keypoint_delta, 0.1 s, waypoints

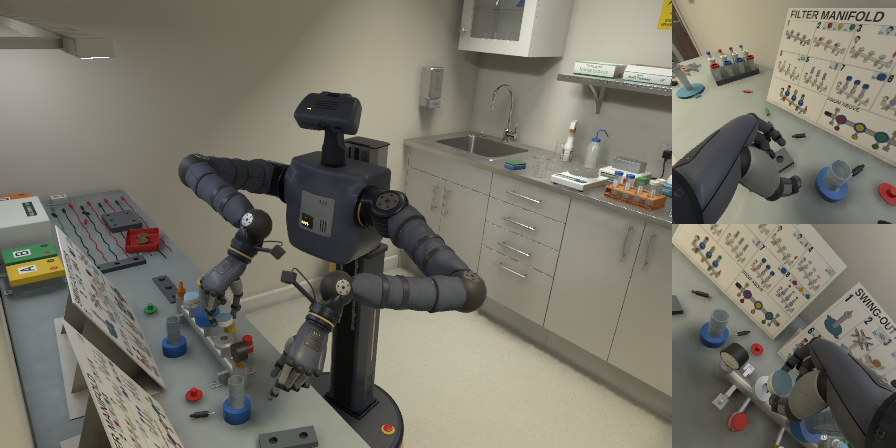R -228 654 1026, -1 100 -1, -70 -1 -71, 20, tips 15 22 124, 15 71 125, 7 45 63, -10 43 56, -22 42 51. L -94 679 839, -55 84 -1, -1 0 100, 32, tips 15 -15 124, 15 -79 126, 7 -43 74, -10 -40 66, -21 -39 59. Base. Camera 793, 1 38 93, 100 -4 0

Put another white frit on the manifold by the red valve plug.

R499507501490499487512500509t501514497i502487497m500500500r500500500l501499501 L499499501501501504500501495t500500500i500500500m500500500r500500500l500500500 B500500500
